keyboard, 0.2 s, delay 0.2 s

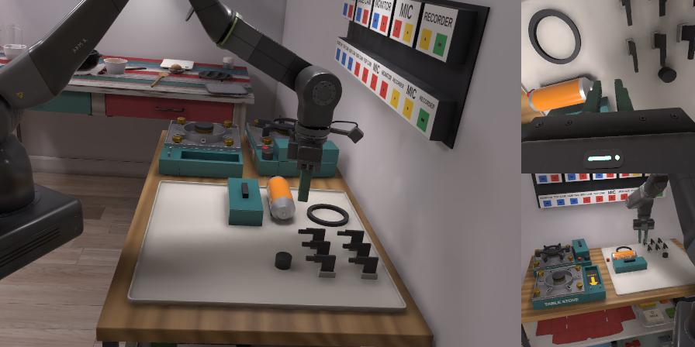R 132 429 938, 0 100 1, -10 1 -100, 20. Base. Camera 532, 4 39 92, 100 -10 0

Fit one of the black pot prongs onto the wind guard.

> d9 f8 s13 q2
